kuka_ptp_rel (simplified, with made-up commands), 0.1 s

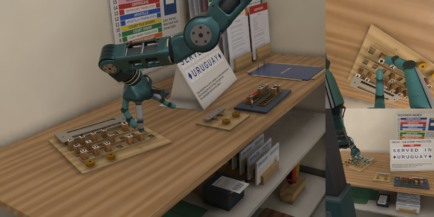R joints -23 36 47 -36 -109 -49, 525 104 67, 9 -9 -99, 34 94 -5, 97, tips 0 -123 126, 20 12 153, -20 12 152. Torso joints 755. Base. Camera -237 947 519, 59 -74 -34, -80 -60 -8

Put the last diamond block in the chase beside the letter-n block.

PTP_REL {A1 0.03, A2 0.67, A3 -2.64, A4 0.32, A5 1.62, A6 1.18}
GRIP(97.2)
